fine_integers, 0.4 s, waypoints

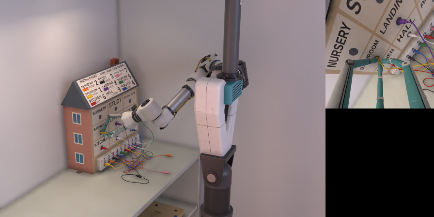R 644 -265 188, 84 -3 -54, -54 2 -84, 8, tips 0 -13 198, 7 6 199, -6 5 198. Base. Camera -472 1439 1011, 41 -85 -33, -90 -43 -1
64365,-26516,18753,-15964,16536,-9007,793,0,-1339,19841,724,601,19854,-633,536,19809,0,0,0

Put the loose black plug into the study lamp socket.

63489,-26493,18932,-15961,16529,-9023,2023,0,-1562,19893,1520,864,19998,-1409,775,19973,8,-2,1
